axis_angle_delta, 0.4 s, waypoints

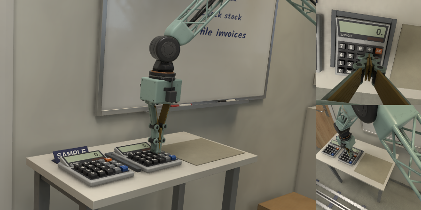R 852 -388 852, 0 0 -100, -100 0 0, 0. Base. Camera 1762 560 1248, -68 -71 -19, -73 68 8

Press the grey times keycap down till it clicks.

position: 0.0 0.1 0.2; rotation: 0.98 0.18 -0.02 0.3
base: 0.0 0.0 0.0
